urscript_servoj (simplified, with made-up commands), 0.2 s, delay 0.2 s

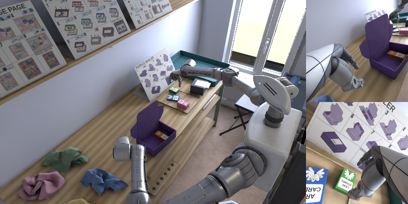R joints 62 55 -65 47 78 -41 14, 827 -549 86, 2 0 -100, 99 -10 2, 51, tips 11 5 134, 16 97 136, 7 47 80, -11 43 71. L joints 45 73 -49 117 80 -37 26, 631 236 174, -3 -37 -93, -85 50 -18, 17, tips 15 -28 134, 17 -74 135, 7 -47 80, -11 -43 71. Torso joints 718. Base. Camera 36 859 1172, 46 -64 -62, -82 -58 -1
right: servoj([1.0819, 0.9575, -1.1334, 0.8281, 1.3636, -0.7186, 0.2433])
right: rq_move(131)
right: set_thumb([0.011, 0.005, 0.134])
right: set_index([0.016, 0.097, 0.136])
right: set_middle([0.007, 0.047, 0.080])
right: set_ring([-0.011, 0.043, 0.071])
left: servoj([0.7863, 1.2809, -0.8621, 2.0378, 1.3955, -0.6449, 0.4478])
left: rq_move(214)
left: set_thumb([0.015, -0.028, 0.134])
left: set_index([0.017, -0.074, 0.135])
left: set_middle([0.007, -0.047, 0.080])
left: set_ring([-0.011, -0.043, 0.071])
set_torso([0.718])
set_base([0.000, 0.000, 0.0000])

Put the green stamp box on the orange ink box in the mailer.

right: servoj([1.0495, 0.8972, -1.1225, 0.7427, 1.3727, -0.6697, 0.1910])
right: rq_move(107)
right: set_thumb([0.010, -0.001, 0.134])
right: set_index([0.016, 0.103, 0.136])
right: set_middle([0.006, 0.048, 0.079])
right: set_ring([-0.011, 0.044, 0.071])
left: set_thumb([0.014, -0.027, 0.134])
left: set_index([0.016, -0.074, 0.135])
left: set_ring([-0.011, -0.043, 0.070])
